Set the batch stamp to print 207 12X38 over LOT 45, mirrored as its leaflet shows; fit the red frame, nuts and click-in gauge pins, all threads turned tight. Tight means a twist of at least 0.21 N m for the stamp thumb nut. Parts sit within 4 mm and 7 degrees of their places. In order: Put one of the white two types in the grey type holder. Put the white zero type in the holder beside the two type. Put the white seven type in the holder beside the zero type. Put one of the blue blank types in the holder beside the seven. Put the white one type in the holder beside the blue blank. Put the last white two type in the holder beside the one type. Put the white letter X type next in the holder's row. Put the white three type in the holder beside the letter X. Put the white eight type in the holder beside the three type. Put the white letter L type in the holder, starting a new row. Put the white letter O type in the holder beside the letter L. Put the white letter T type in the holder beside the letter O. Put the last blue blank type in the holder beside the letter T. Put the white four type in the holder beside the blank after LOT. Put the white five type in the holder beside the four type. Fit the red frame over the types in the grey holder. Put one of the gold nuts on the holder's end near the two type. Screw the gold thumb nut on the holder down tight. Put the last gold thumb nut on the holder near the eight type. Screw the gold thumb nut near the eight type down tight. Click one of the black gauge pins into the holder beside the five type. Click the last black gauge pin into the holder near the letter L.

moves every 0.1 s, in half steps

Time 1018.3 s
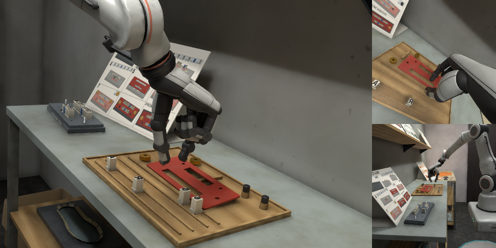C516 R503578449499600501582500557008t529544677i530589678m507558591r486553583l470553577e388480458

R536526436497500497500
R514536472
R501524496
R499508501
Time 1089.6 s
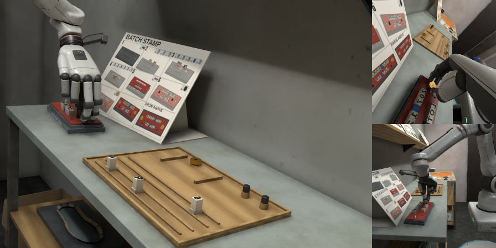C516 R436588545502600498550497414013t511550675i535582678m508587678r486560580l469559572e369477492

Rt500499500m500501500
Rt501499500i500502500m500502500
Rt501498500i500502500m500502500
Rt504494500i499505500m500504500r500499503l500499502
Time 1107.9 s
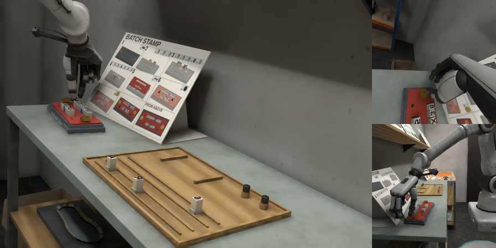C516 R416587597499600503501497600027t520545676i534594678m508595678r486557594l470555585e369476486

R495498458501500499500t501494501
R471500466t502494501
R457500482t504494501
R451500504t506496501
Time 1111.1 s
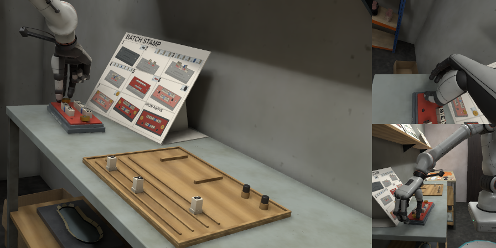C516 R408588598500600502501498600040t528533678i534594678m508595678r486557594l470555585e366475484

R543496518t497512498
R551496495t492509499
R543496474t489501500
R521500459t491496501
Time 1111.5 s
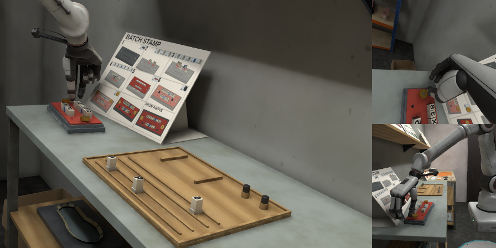C516 R416588596500600503501497600024t523548675i534594678m508595678r486557594l470555585e369476486

R495500458t493491502
R473500465t497490502
R468500476t501491502
R480500490t504494501
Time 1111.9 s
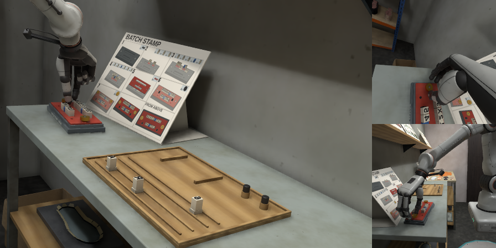C516 R412588590500600504501496600036t515537677i534594678m508595678r486557594l470555585e365475480

Rt506497501
Rt506500500
Rt505502500
R489498503t503503499
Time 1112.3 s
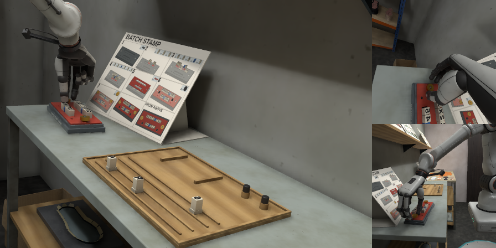C516 R412588590500600503501497600038t521535677i534594678m508595678r486557594l470555585e365475480

R471500514t502504499
R469500529t502505499
R482498541t502508499
R506498541t500509499
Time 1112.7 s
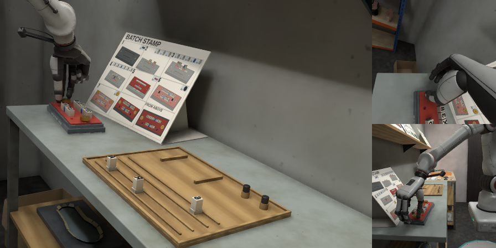C516 R407588596500600502501498600037t525535677i534594678m508595678r486557594l470555585e365475482

R530498532t498509499
R545498513t496506499
R549498490t494502499
R534498471t495498500
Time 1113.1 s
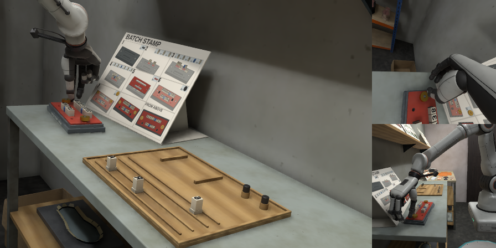C516 R414588599500600503501497600027t523546675i534594678m508595678r486557594l470555585e369476487

R513498458t496495501
R502494462t499495501
R500490476t502493502
R495492485t503494501
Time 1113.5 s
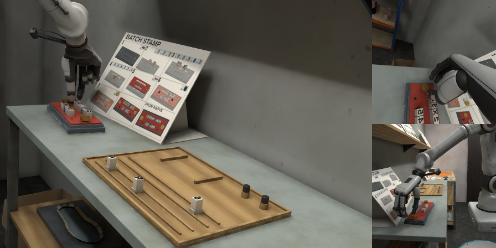C516 R416587592500600504501496600033t520540677i534594678m508595678r486557594l470555585e367475483

R483496480
R476504476t501499500
R481512480t501501500
R488514486t500501500
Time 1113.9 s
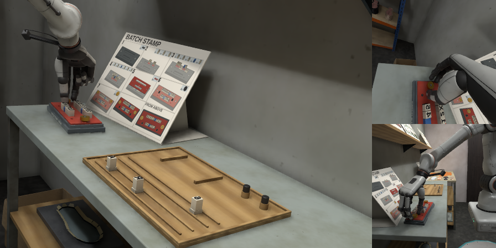C516 R412588588500600503501497600034t521539676i534594678m508595678r486557594l470555585e364475479

R495506493
hold
hold
Rt502498501
Rt501504501i500493500m501495500
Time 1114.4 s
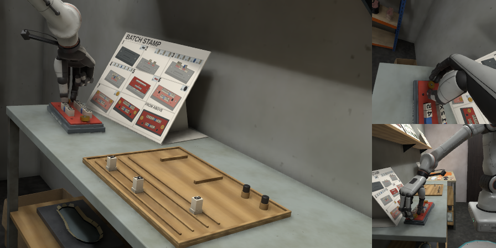C516 R412589587500600503501497600033t520540676i534594678m508595678r486557594l470555585e364474479

Rt501509501i500488500m501489500
Rt501511500i500493499m500488500
Rt501508499m500495500
Rt501508497i499493498m500497498
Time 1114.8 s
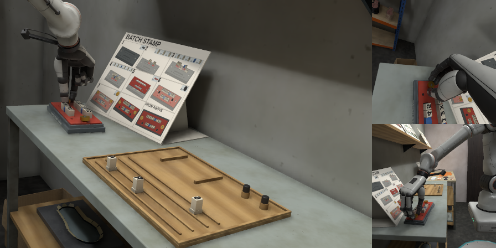C516 R412588587500600503501497600020t520545678i535587678m509585679r486557594l470555585e364474479

Rt503521493i497486496m499492495r500500496l500501497
Rt504533488i496481494m499486493l501500496
Rt505537486i496479493m499484493r500500496l501501496
R499504499500508500500r500500496l501501496
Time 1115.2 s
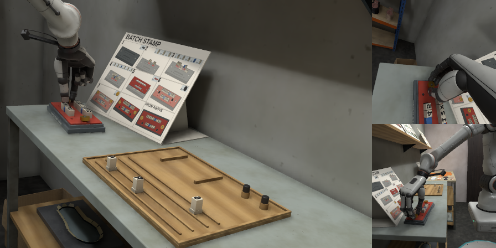C516 R412589587500600503501497600016t520547676i535585679m509583677r486557589l470556580e364475479

R499504499500520500500r500500496
R499502499500528500500r500501496l501501497
R499502499500530500500t507535487m499487494r500501496l500501497
R499502499501530499500t509533488i495481493m499488495r500501496l500501497
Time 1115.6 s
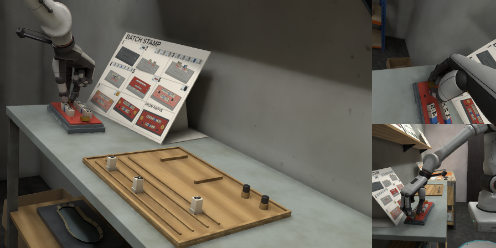C516 R412589587500600502521498598013t515548676i535584679m508582677r486558584l470558576e362474477

R499500499501530499500t510530489i495482493m500489495r499501496l500501497
R500500497500530500500t511529490i496483494m500490496l500501497
R501500499500528500500t512528491m500490496r499502498
R500500500499524499500t512527491i496483494m500491496r500502498
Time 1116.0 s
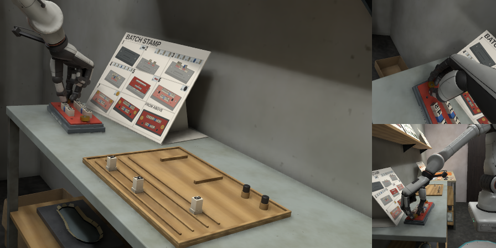C516 R412589587501600503542497591014t516548676i535584679m509582677r486559581l469559573e360474474

R500500500499524499500t512527491i496484494l500501499
R500502500500526500500t512526492r500502499
R500500500501526499500t513525492i496485495m499491496
R500500500499526499500
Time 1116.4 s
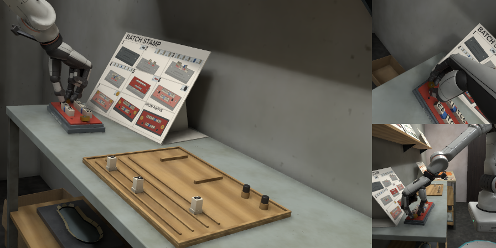C516 R412589587501600503555497583014t515548676i535584678m509583677r486561580l469560572e359474473

R500502500499530499500t514525492
R501502499500536500500
R501502499500540500500
R503502500500542500500
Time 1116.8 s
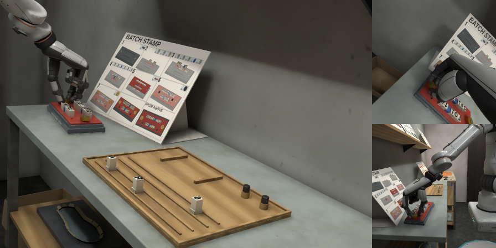C516 R411589587502600502574497567014t515548676i535584679m508583677r486561580l469560572e359474475

R503500500499550499500t516525492m500491496
R501500501499570499500
R501502501499566499500
R503502497499536499500
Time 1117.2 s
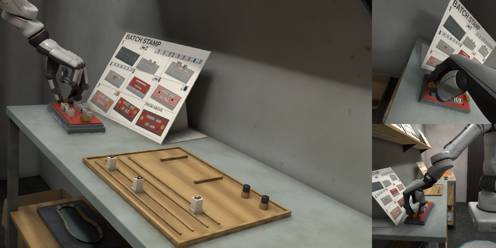C516 R411588588503600501596497528015t518547676i535582678m509585678r486561580l469560572e360475483

hold
hold
Rt512521494i496489496m499491496
R504502496500504500500t504508499i498496499m500496499
Rt500499500i500501500m500501500
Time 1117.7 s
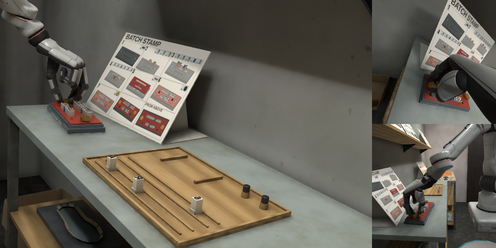C516 R411588588503600501596497527016t517546677i535583679m508585678r486561580l469560572e360475484

Rt500499500i500501500
Rt501499500i500502500m500502500
Rt501498500i500501500m500503500
Rt501496499i500505499m500505500r500499501l500499501
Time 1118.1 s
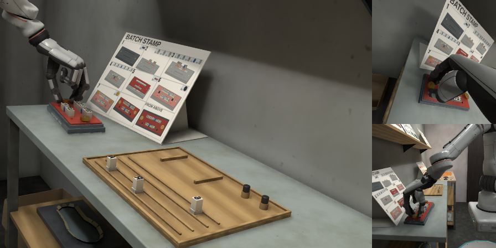C516 R412588587503600501597497526021t518544677i536586679m509588678r486561580l469560572e360475484

Rt502495500i499507499r500497504l501498505
Rt503495500i498506499r500498505l502496506
Rt504496501i499502500r500498509l500499506
R501500499500496500500t504496501i499499500l500499503
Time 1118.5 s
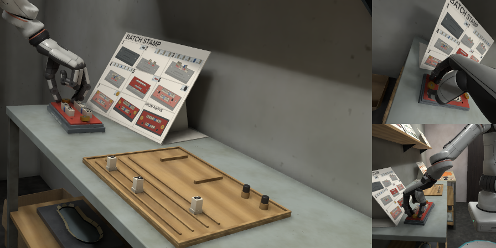C516 R412589587503600501597497525029t520542676i534592678m509591678r486558586l469556578e360475484

R501498499499468499500t504497501r500500505l500500502
R501498499499436499500r500500503l501500502
R501498496500434500500r500500503l501500502
R501498496503450500500l500500502
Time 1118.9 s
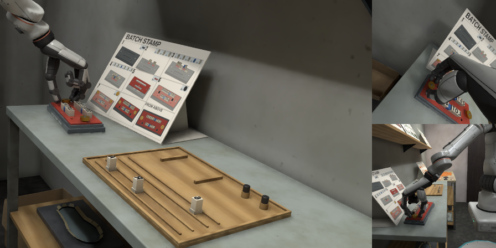C516 R412588587502600500579498562030t524540677i534591678m509591678r486558592l469556582e360474477

R501498496503460500500t499499500r500499502l500500502
R501498496503462500500t498500500l500500502
R503498497503464500500
R504498498501470501500t497501500l501499501
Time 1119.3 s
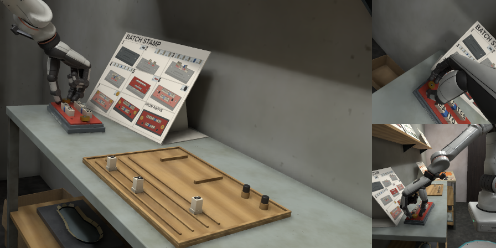C516 R412588587502600502559497581030t523540677i534591678m509591678r486557594l469556584e359474474

R503498497500474500500l501499501
R501498499500476500500t499501500
R501498499501476501500t500501500
R501498499501476501500
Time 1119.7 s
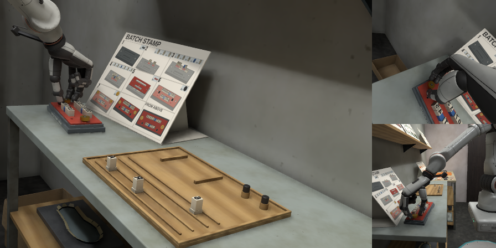C516 R412588587502600502543498590029t521541677i534591678m509591678r486557594l470555585e359474474

R501498499503476500500t500501500
R501498499501474501500
R501500499501472501500
R503500500501470501500
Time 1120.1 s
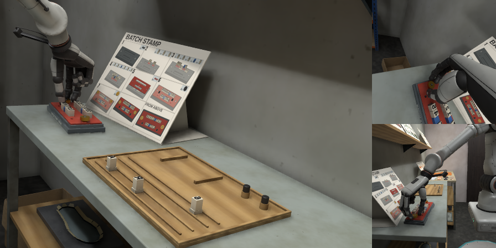C516 R412588587501600503524497597028t521542677i534591678m509591678r486557594l470555585e361474475

R501500499500468500500
R501500499500468500500
R501500499501472501500
R501502499501482501500
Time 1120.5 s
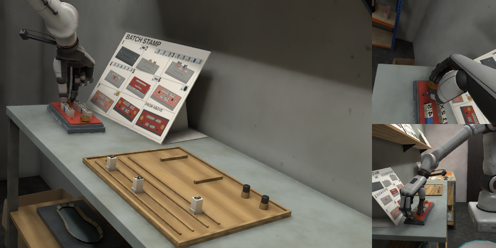C516 R412589587501600503502497600028t522542677i534591678m509591678r486557594l470555585e363474478

hold
hold
Rt499502500i500498500m500497500
Rt499505500i500493500m500492500
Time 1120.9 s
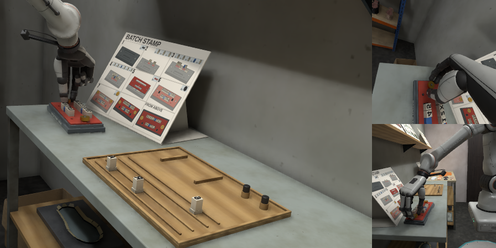C516 R412588587500600503501497600026t522542677i534590678m509589678r486557594l470555585e364474479

Ri500491500m500495500
Rt500505500i500499500m500495500
Rt500507498i499497499m500498499r500501499
R500502497t502520493i498491496m500492496r500501496l500501497
Rt503532488i497484494m499487493r500500496l501500496
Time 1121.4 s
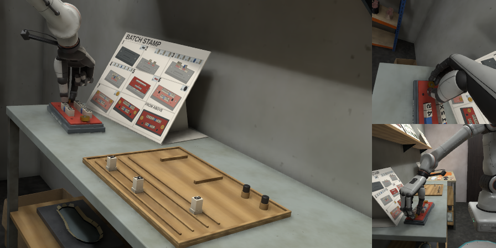C516 R412589587500600503501497600017t521546676i534587678m509583677r486557592l470556583e364474479

Rt504535487i497482494m499485493r500500496l501501496
R500500500500502500500i497482494r500500496l501501496
R500500500500512500500m500488495r500500496
R499500499500524500500r500501496l500501497
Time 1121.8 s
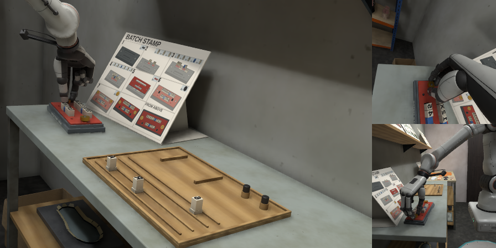C516 R412589587500600503507497600015t521547676i534586678m508581676r486557587l470557578e364474478

R499500499500532500500t504534487r499501496l500501497
R499500499500532500500
R500500500500532500500t506533487r499501496l500501497
R501500499500530500500
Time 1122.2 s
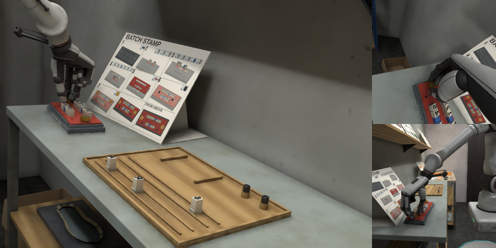C516 R412589587500600503530498595014t517548676i535584678m508583677r486558582l469559574e361474475

R501500499500528497500t509533487m500486494l500501497
R501500499500526497500t510533487r500502498
R501500499500524500500
R501500499500524500500
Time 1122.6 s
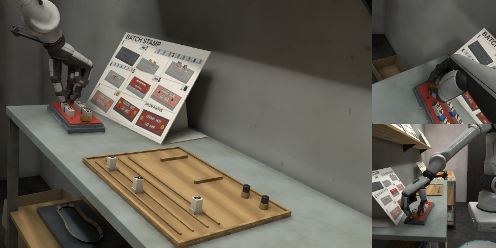C516 R411589587501600503547497588014t516548676i535584677m509583677r486560580l469559572e359474474

R501500499500526500500t512533487m499485493r500502499
R501500499500526500500
R503500497500528500500t514533487
R503500497499534501500
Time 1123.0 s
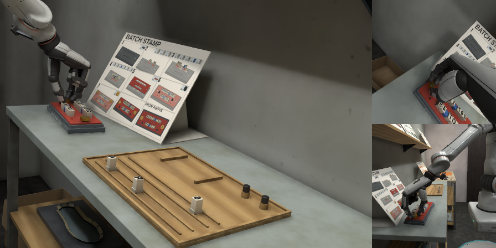C516 R411589587502600503564497577014t516549675i535584678m509584677r486561579l469559572e359474473

R504500498497540500500
R503500500499542499500t516533487i495484494
R501500499500546500500
R501500499500562500500
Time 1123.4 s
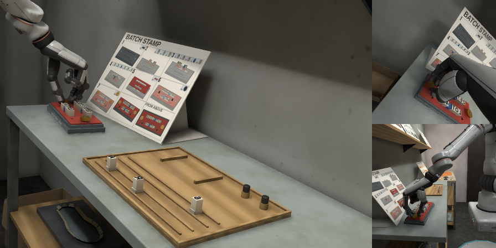C516 R412589587502600502585497552011t516549675i533586678m509578675r486561579l469559572e359474477

R497500503500572500500t517533487i497482493m499489495
R497498506499550499500i497480492m499494497
Rt520532487
hold
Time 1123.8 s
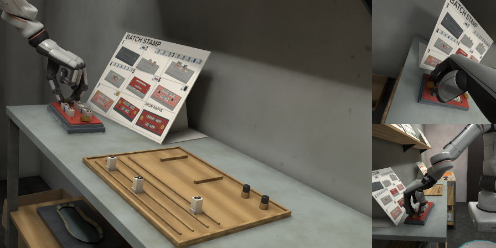C516 R412589587504600501597496526010t513550675i535585677m508578675r486561579l469559572e360475484

Rt523532488
Rt516524492i496486495m500496498
R499498504501502501500t506508498i498495498m500498499
Rt500499500i500501500m500501500
Rt501499500m500501500
Rt502499500i500502500m500502500
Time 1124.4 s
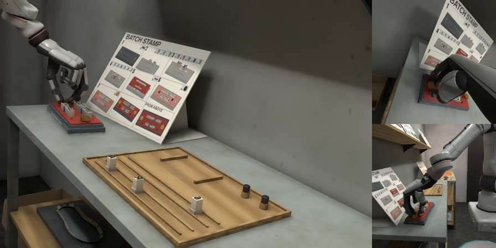C516 R412589587504600501597496525014t511548675i535586678m508579675r486561579l469559572e360475485

Rt502498500i500503500m500503500
Rt504495500i500505500m500507501r500499502l500499502
Rt508495501m501510502
Rt511495501i499502500m501510502r500497508l501497507
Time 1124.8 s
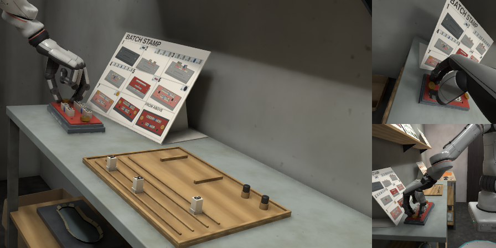C516 R412589588503600501597496525026t516542675i535591678m508588676r486560581l468558574e360475485

R500500497t510497502m501505502r500498505l501498504
R500500497500494500500t508498502m500501501r500498509l501498508
R500498497500464500500r500499507
R501498496500434500500r500499506l501499505
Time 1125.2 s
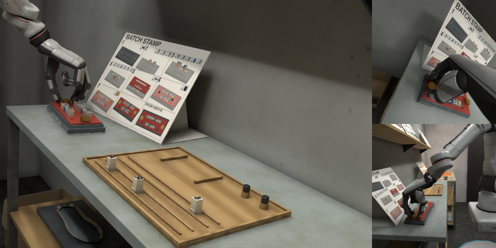C516 R412588588503600501591497542029t526541677i534591678m509591678r486557592l469555583e360475482

R503498494500436500500t501499500
R501498496500450500500t498499500
R500498497501460501500t497500500l500500501
R501498496503462500500t496500500
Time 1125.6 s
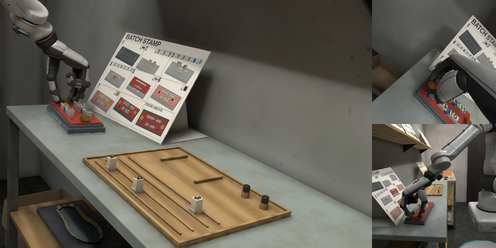C516 R411588587502600501569498573029t525541677i534591678m509591678r486557593l470555584e359474475

R501498496503464500500t496500500
R503498497503470500500t497500500
R503498497501474501500t498500500
R503498497501476501500t499501500
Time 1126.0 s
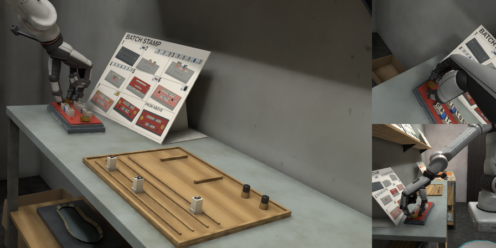C516 R412588587502600502551498586029t521541677i534591678m509591678r486557593l470555585e359474473

R501498499501476501500
R501498499500476500500
R501498499501476499500
R501500499501474501500
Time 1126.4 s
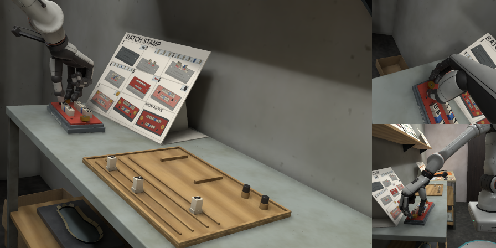C516 R412588587502600502534497594028t521542677i534591678m509591678r486557593l470555585e360474474

R501500499501470501500
R501500499501470501500
R501500499501468501500
R501502499500468500500
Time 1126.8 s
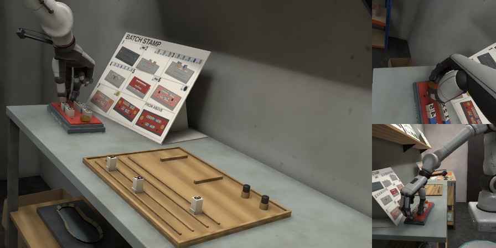C516 R412588587501600503511497599028t521542677i534591678m509591678r486557593l470555585e362474477

R501502499500472500500
R500502497501484501500t500499499
hold
hold
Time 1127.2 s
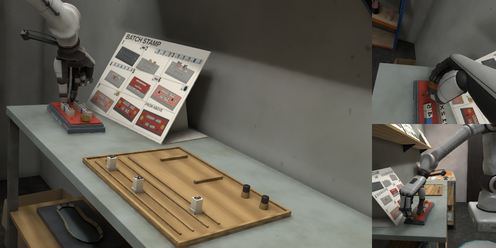C516 R412589587500600503501497600028t522542676i534591678m509591678r486557593l470555585e364474479

Rt499499500
Rt499501501i500498501m500497500
Rt500506501i500493501m500491500
Rt500509501i500490500m500495500
Rt500505500i500493500m500495500
